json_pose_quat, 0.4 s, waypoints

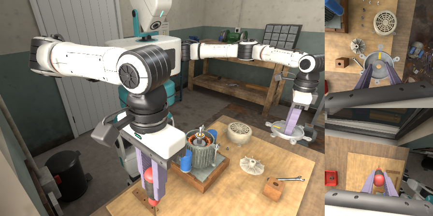R 581 -302 260, 0 0 -100, -98 -17 0, 28. L 604 313 165, 0 0 -100, -40 92 -1, 47. Base. Camera 806 -425 597, -72 49 -49, 57 82 -2
{"right": {"position": [0.581, -0.302, 0.260], "rotation": [0.000, -0.766, 0.643, 0.001], "gripper": 0.028}, "left": {"position": [0.604, 0.313, 0.165], "rotation": [0.001, -0.203, 0.979, -0.003], "gripper": 0.047}, "base": [0.000, 0.000, 0.000]}

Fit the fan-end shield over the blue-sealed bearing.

{"right": {"position": [0.580, -0.302, 0.260], "gripper": 0.000}, "left": {"position": [0.594, 0.293, 0.267], "rotation": [0.001, -0.203, 0.979, -0.002], "gripper": 0.037}}
